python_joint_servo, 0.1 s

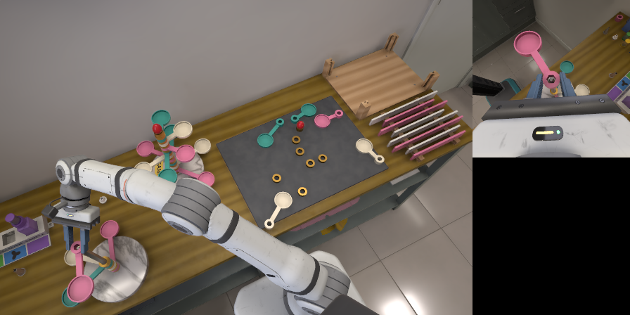R joints -41 47 66 44 83 66, 438 540 307, -57 42 -71, 59 81 1, 33. Torso joints 611. Base. Camera 33 199 1193, 46 -17 -87, -42 -91 -5
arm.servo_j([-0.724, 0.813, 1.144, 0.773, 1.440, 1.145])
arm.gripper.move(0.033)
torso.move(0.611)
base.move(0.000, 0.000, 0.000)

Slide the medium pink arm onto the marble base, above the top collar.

arm.servo_j([-0.724, 0.827, 1.162, 0.777, 1.417, 1.122])
arm.gripper.move(0.028)
